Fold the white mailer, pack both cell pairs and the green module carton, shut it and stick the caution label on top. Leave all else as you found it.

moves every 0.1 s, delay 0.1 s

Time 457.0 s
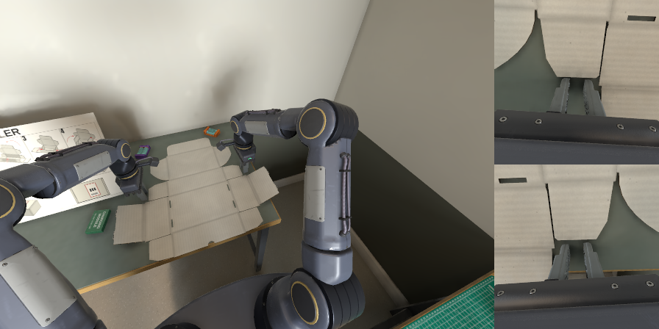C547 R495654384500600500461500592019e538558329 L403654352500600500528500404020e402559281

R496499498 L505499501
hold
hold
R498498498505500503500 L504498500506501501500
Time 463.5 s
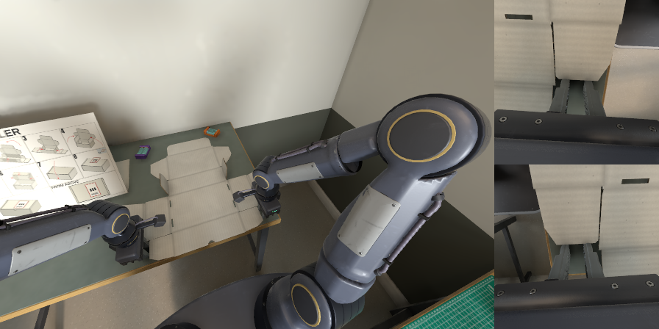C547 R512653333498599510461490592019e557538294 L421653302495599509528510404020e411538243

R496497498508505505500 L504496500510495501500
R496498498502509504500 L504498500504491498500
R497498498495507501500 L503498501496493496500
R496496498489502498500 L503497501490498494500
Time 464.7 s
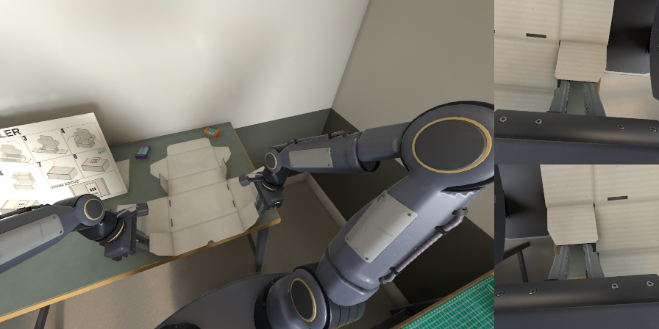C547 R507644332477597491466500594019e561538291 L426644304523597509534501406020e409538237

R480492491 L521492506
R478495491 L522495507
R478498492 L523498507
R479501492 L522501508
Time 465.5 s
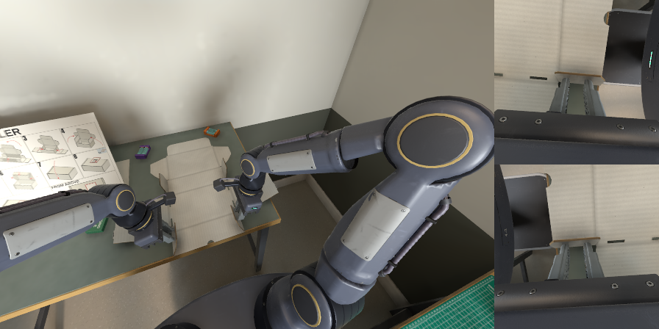C547 R490643325479598493466500594019e553538298 L443643310521598508534500406020e411539248

R488514495502500495500 L512514503498500506500
R491514496502500496500 L509514502498500505500
R495512497501500497500 L506512502
R497509498 L504509501
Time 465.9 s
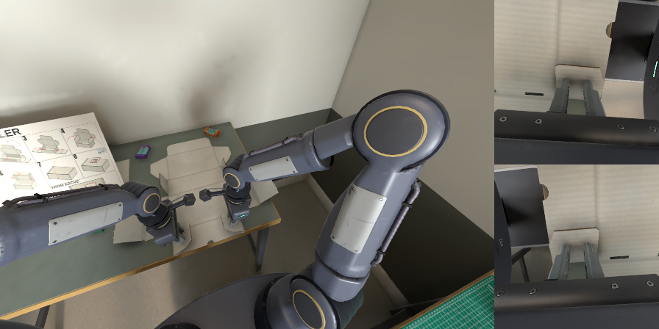C547 R485649324486599495466500594019e547539302 L448649311513599505533500406020e413540255

R499505499
R500498499 L500498499
R501477499500500502500 L499482498500500502500
R499457501499500503500 L498467498499500505540
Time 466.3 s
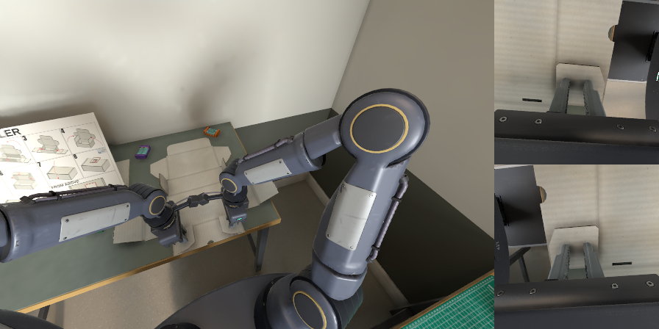C547 R484650323487599495466500594019e547539302 L448650311513599505534500406020e413540255

R489455507499500503500 L498458498498500506540
R476466516499500503540 L494460497497500506540
R465484523499500503540 L481475491498500506540
R458499527499500503540 L472490486498500506540
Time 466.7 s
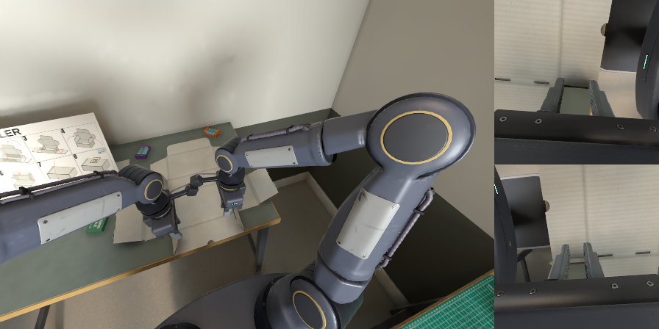C547 R477634328482598494466500594019e547539302 L446634311504600502534500406050e414537246

R454509527499500503540 L478497488498500504537
R455515523499500504540e462516529 L493499495499500501500
R457524516499500504529
R461528509500500503500 L501500499
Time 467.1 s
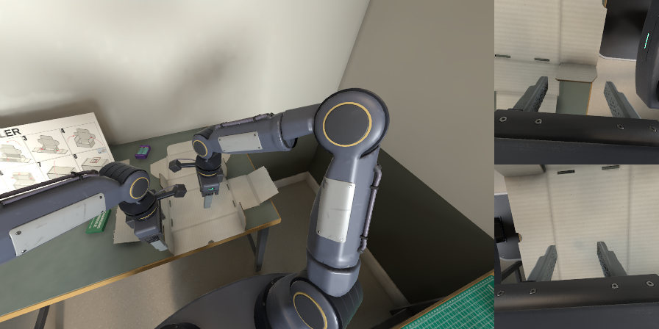C547 R461637338479597492466501594059e536544312 L439633307500600500534500406088e414537242

R476520505500500502500
R492507501
hold
hold
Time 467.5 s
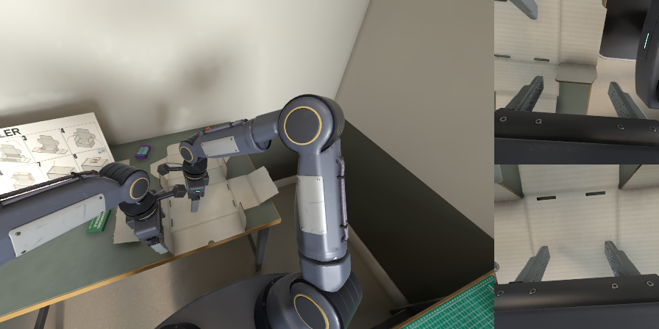C547 R450645341476597491466500594080e526549319 L439633307500600500534500406094e414537242

hold
hold
R500511500 L500518500
R500523500 L500537500
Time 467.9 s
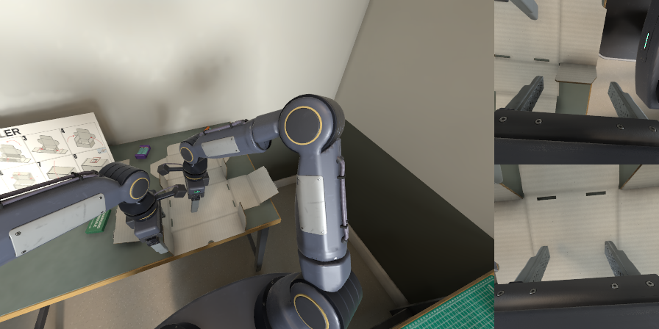C547 R450647341476597491466500594080e526550320 L439635307500600500534500406094e414537244

R500526500 L500543502
R500518500501501501500 L501535503
R501510499 L500516504
R501510498500500500500 L499496507
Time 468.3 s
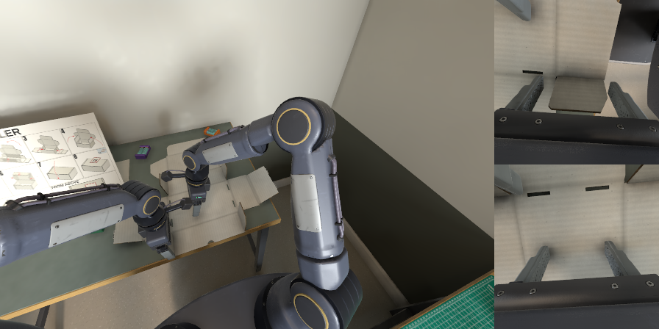C547 R449653342475596492467500594079e524552322 L439650308500600500533500406094e413540255

L498483508
L497479509
L495478513
L494479516
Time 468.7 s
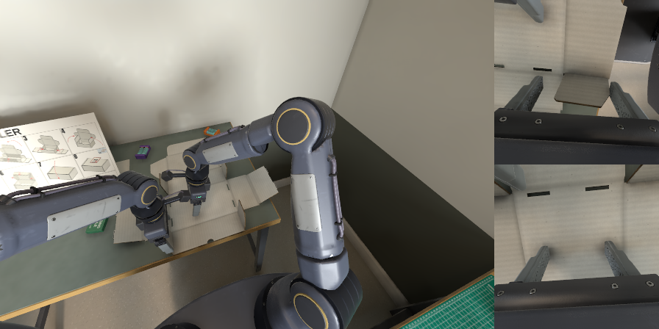C547 R449653342475596491467500594079e524552322 L438643311500600499534499406096e413539254

L493481520
L492484523502500500500
L491488525
L490491525
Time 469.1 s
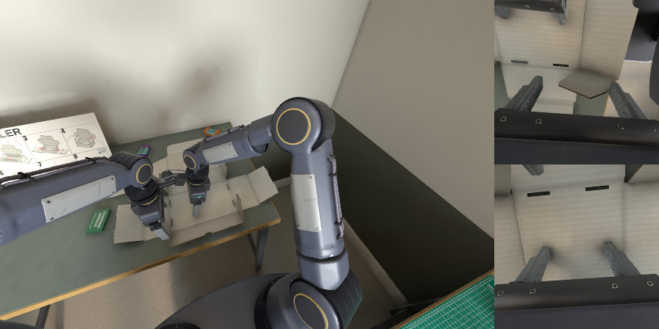C547 R449653342475596491467500594079e524552322 L435636319501600499534499406096e413539254

L489495526
L490499525
L491502521
L493504518
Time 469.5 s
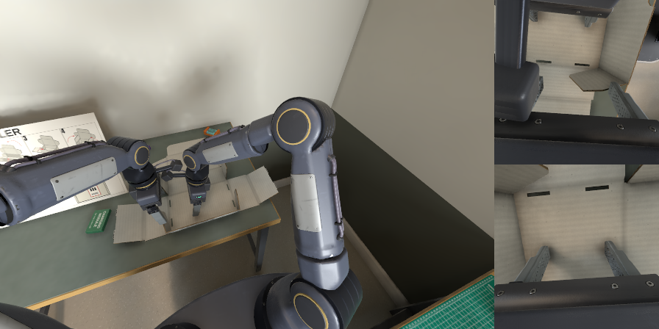C547 R449653342475596491467500594079e524552322 L431633329501600499534499406094e412542262

L493506516
R501508499500500500521 L494507514
R505495500500502499500 L496506508
R510480502500506498500
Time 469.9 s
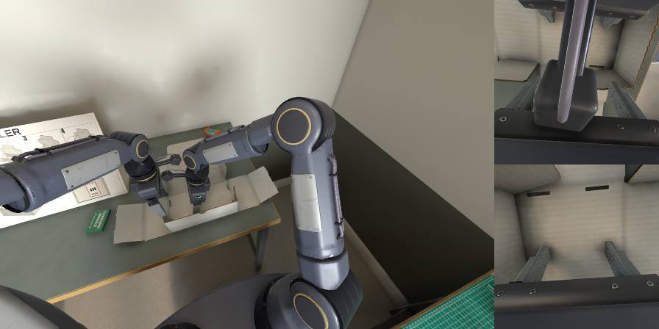C547 R450652342476597491468501595080e524551321 L429635335501600499534499406094e412544266

R511466502500514496500 L500502499
R512461502499521494500
R512462502498524494500
R513465501498524494500
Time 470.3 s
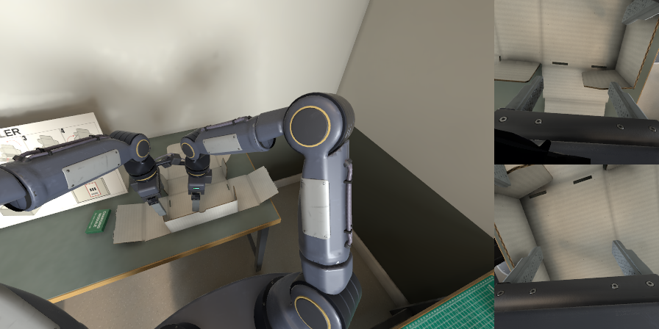C547 R455637343481598496495503600100e528544312 L429635335501600499534499406094e412544266

R515475489498524493500
R517484476498524493500
R517494468498524493500
R515500468499523493500
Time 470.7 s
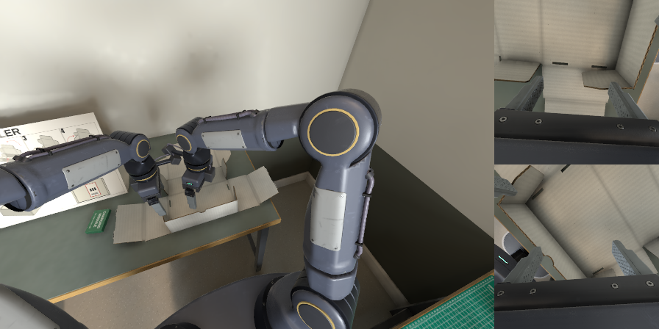C547 R462630335490599498530505595100e531539303 L429635335501600499534499406094e412544266

R509502478499515495500
hold
R501500499
hold
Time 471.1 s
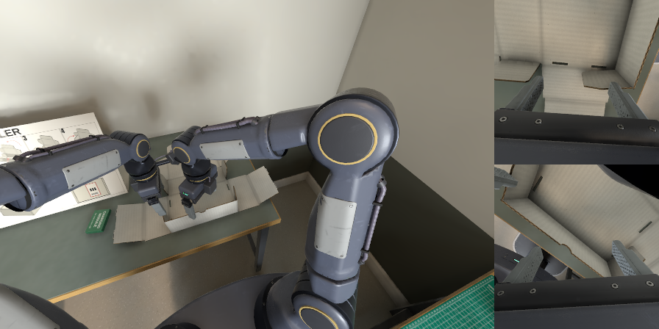C547 R464630330494600498543504590100e531538300 L429635335501600499534499406094e412544266

R501502499
R500515500
R499531501
R498543503
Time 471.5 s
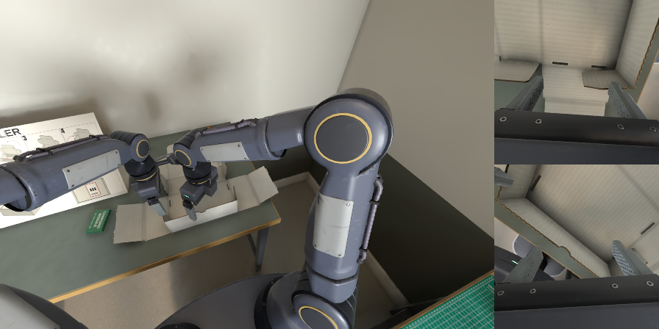C547 R464637330494600498543504590100e529539302 L429635335501600500534499406094e412544266

R498545505500501501500
R498534505
R499520504500500500500
R499511501
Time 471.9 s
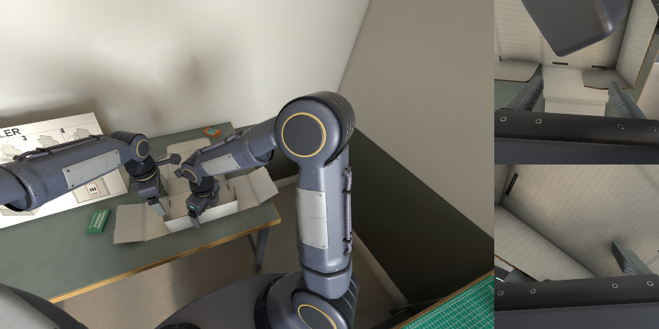C547 R463651332494600498543505590100e522543308 L429635335501600499534499406094e412544266

R500509500 L500501499
R501507500 L501494499
L499487501
L493486515
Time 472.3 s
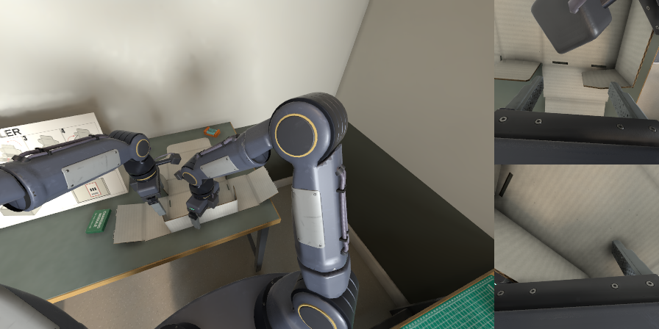C547 R463653333494600500543503590100e521543308 L429632335500600500534500406094e412543265

L487492530
L485499537
L486502538
L487505539
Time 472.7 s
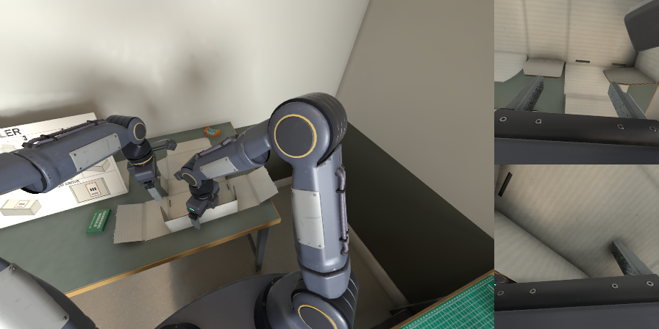C547 R463653333494600500543503590100e520543308 L423631350500600500533500406094e412549276

L488506536
L493505522
L498501508
hold
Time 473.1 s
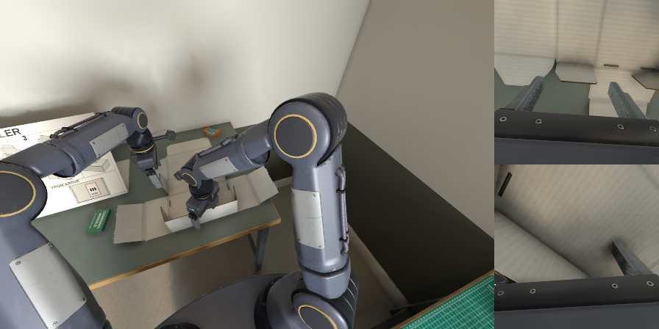C547 R463653332494600500543503590100e521543308 L420633360500600500533500406094e412555284

hold
L501518500
L502537500
L502544498
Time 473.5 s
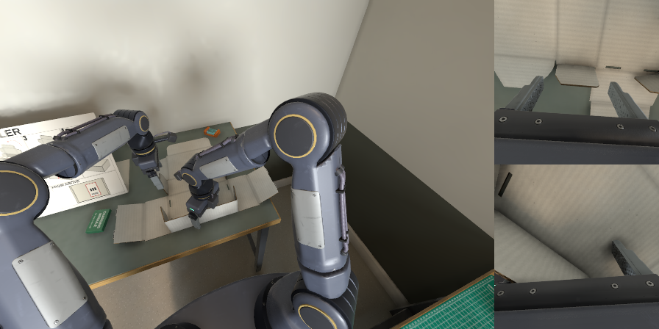C547 R463653332494600500543503590100e520543308 L420641360500600500534500406094e412557286

L503535496
L504517494
L505494493
L505482492
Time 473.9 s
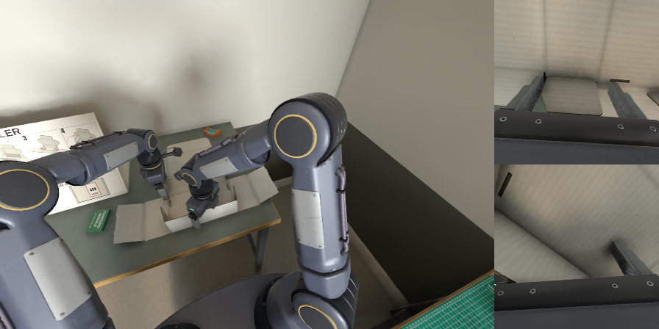C547 R463653332494600500543503590100e520543308 L422648358500600500533500406094e411558287

L504479490
L505480486
L507480483499501500500
L509483480
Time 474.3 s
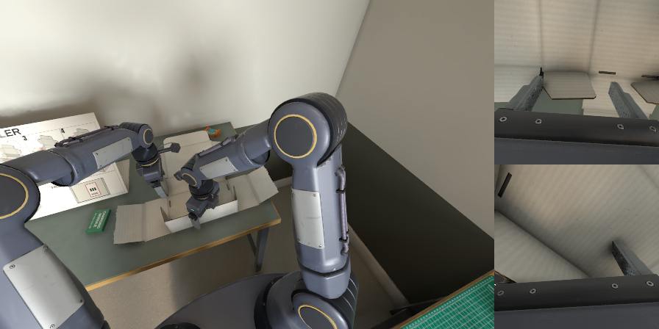C547 R463653332495600500543502590100e521543308 L423639354500600502533502406096e412552280

R500505500 L509486477
L509490475
L510492473497500499484
L509496476
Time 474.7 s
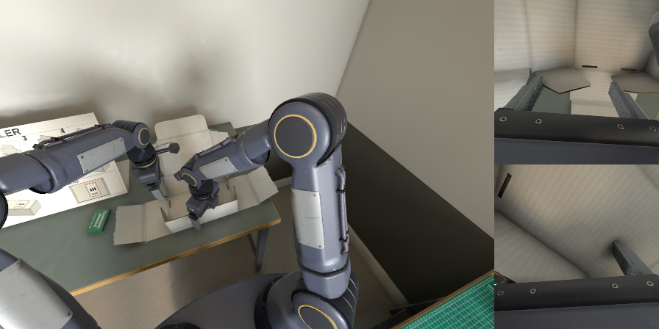C547 R463653332495600500543503590100e520543308 L426634345499600503533503406095e412547272

L507500479
L506503481
L506505481
L505508481
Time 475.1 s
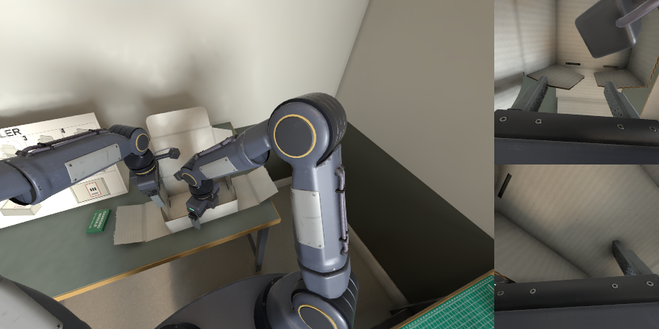C547 R463653333495600500543503590100e520543308 L428633339499600503533503406080e412545268

R500505499498499502500 L504509482498500499503
R503505498498494502500 L503509488
R505505497498489501500 L502508495497500500506
R504506497498491501500 L505506500
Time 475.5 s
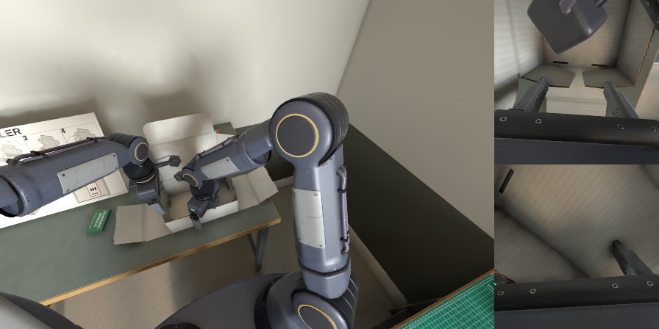C547 R464653332494600500535502594100e521543309 L429634334499600502533503406085e412543264

R502505498 L508507501498500499504
L510507502
R501505499 L512508502
L512508502
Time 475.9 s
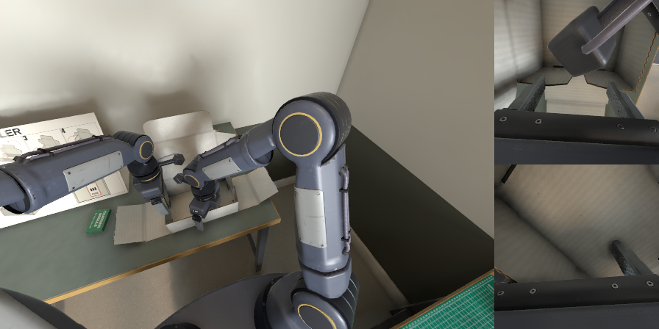C547 R464653332494600500532502595100e522543308 L433634335499600502533502406089e413543266

L511508502
L507509501
L503510500
L501510499
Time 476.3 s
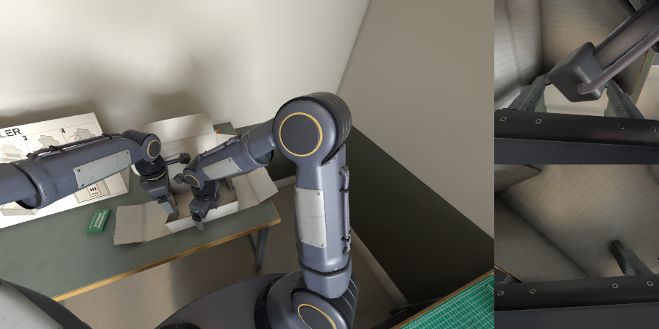C547 R464653332494600500532502595100e522543308 L436634336500600502533502406089e414544267

hold
hold
R506494500 L501510497498500500490
R511483501 L501510496
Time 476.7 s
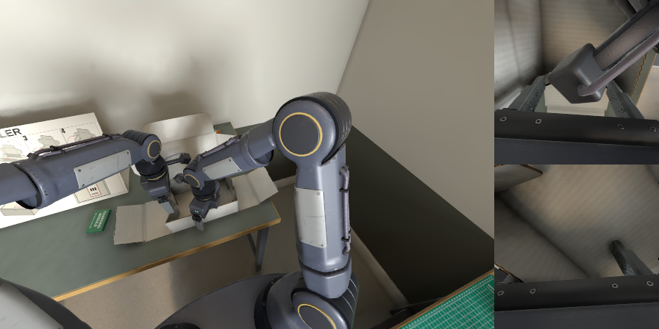C547 R465652332494600500532502595100e523543308 L436634336499600502532502405089e414543267

R514475501 L501510495
R513471502 L501510495
R510463507 L501510496
R509456512
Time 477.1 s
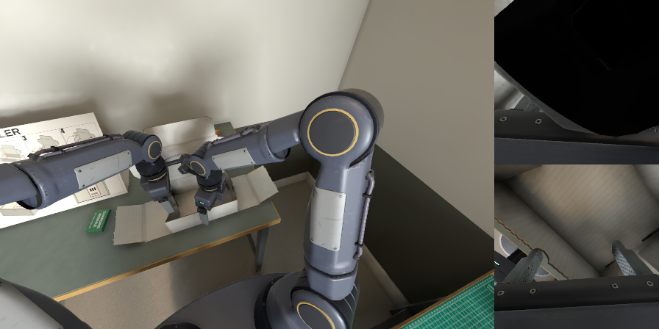C547 R471640334493600498532504595100e533539304 L436635335499600501532501405078e414543267

R519461516499501501500
R532471519498503501460
R541484519495509503460 L501509497
R545492519492514506460
